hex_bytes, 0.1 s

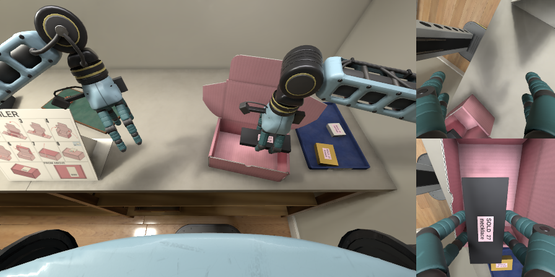R 164 408 253, 1 100 0, 21 0 98, 49, tips 19 -33 131, 19 33 131, -19 33 131, -19 -33 131. L -212 354 248, 17 94 -30, -47 34 81, 112, tips 19 66 131, 19 -66 131, -19 -66 131, -19 66 131. Base. Head 0 58. Camera 538, 0 85 53, 100 0 0

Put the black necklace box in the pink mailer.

81C7FA7FA800800800B12800800800800800800800800800800800800805806800800800800000800800800800800800800800800800800800800800800800800
